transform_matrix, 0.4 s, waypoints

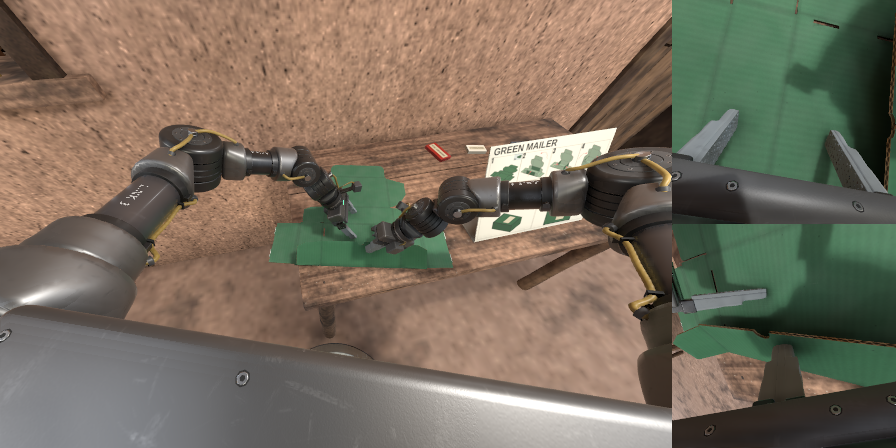R 464 -45 45, 0 53 -85, 22 -83 -52, 0. L 571 17 18, 5 -51 -86, -100 -8 0, 95. Base. Head 8 55. Camera 115 11 650, 57 8 -82, 14 -99 0
right matrix: 0.975 0.221 0.000 0.464 0.187 -0.825 0.533 -0.045 0.118 -0.520 -0.846 0.045; gripper: 0.000
left matrix: 0.070 -0.996 0.046 0.571 -0.856 -0.084 -0.510 0.017 0.512 -0.004 -0.859 0.018; gripper: 0.095
base: 0.000 0.000 0.000
head: 0.141 0.959

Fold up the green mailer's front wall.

right matrix: 0.975 0.217 0.039 0.442 0.176 -0.872 0.457 -0.045 0.133 -0.439 -0.889 0.066; gripper: 0.009
left matrix: 0.065 -0.997 0.041 0.569 -0.861 -0.077 -0.502 0.016 0.504 -0.003 -0.864 0.006; gripper: 0.096
base: 0.000 0.000 0.001
head: 0.138 0.958
